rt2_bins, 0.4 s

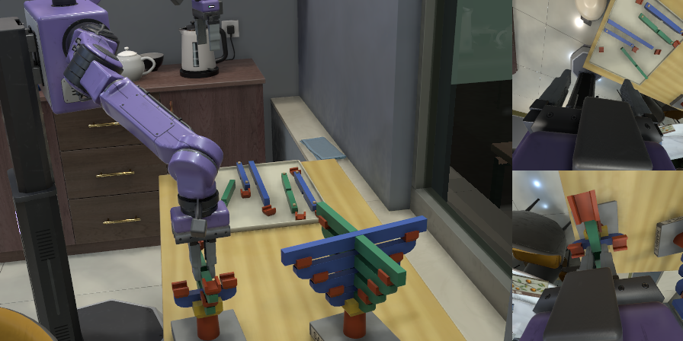R 108 -836 167, -1 1 -100, 99 -16 -1, 14. L 421 -54 402, 0 0 -100, 0 -100 0, 94. Base. Camera -189 -1789 772, 36 85 -39, 91 -41 -4

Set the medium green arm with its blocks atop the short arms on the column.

0 128 128 123 128 128 128 255 128 128 128 128 128 128 0 128 128 128
